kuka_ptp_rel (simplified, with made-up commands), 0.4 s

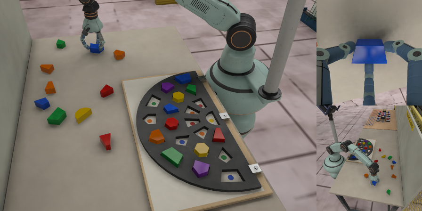R joints 26 50 57 2 67 28, 583 -292 31, 0 0 -100, 57 -82 1, 46, tips 0 -34 146, 30 18 146, -21 11 146. Torso joints 308. Base. Camera 583 918 742, -19 -70 -69, -97 24 2

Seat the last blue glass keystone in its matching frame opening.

PTP_REL {A1 0.08, A2 -1.27, A3 -1.69, A4 -0.04, A5 2.97, A6 0.05}
GRIP(31.5)
